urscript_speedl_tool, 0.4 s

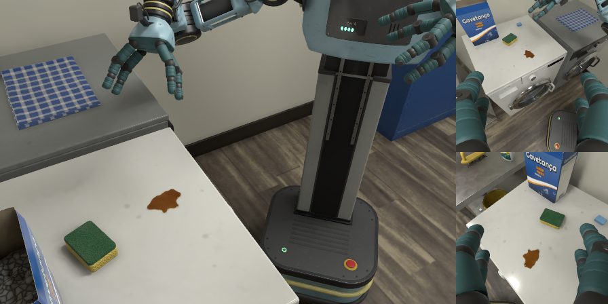R -160 448 696, -14 64 -75, -96 8 25, 112, tips 19 -66 131, 19 66 131, -19 66 131, -19 -66 131. L 282 337 648, -81 58 6, 6 -2 100, 112, tips 19 66 131, 19 -66 131, -19 -66 131, -19 66 131. Camera 1579, 0 66 75, 100 0 0

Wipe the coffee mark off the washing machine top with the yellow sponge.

speedl(in_tool([0.021, 0.061, 0.214, -0.28, -0.25, 0.26]), a=5) # right
rq_move(0) # right
set_thumb([0.000, 0.000, 0.000]) # right
set_index([0.000, 0.000, 0.000]) # right
set_middle([0.000, 0.000, 0.000]) # right
set_ring([0.000, 0.000, 0.000]) # right
speedl(in_tool([0.000, 0.000, 0.000, 0.00, 0.00, 0.00]), a=5) # left
rq_move(0) # left
set_thumb([0.000, 0.000, 0.000]) # left
set_index([0.000, 0.000, 0.000]) # left
set_middle([0.000, 0.000, 0.000]) # left
set_ring([0.000, 0.000, 0.000]) # left
